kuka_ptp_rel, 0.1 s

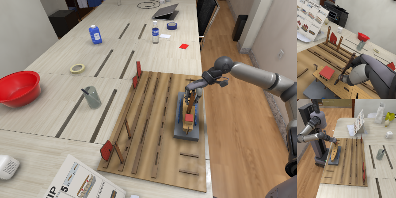R joints 147 104 47 114 -74 -67 7, 418 -290 182, -7 42 -90, 97 24 3, 6, tips 12 26 105, 13 51 106, 5 38 53, -8 37 47. Torso joints 690. Base. Camera 353 199 711, 34 -60 -73, -89 -45 -5

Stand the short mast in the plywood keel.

PTP_REL {A1 -0.11, A2 -0.01, A3 0.16, A4 0.26, A5 -0.37, A6 -0.01, A7 0.87}
GRIP(0.0)
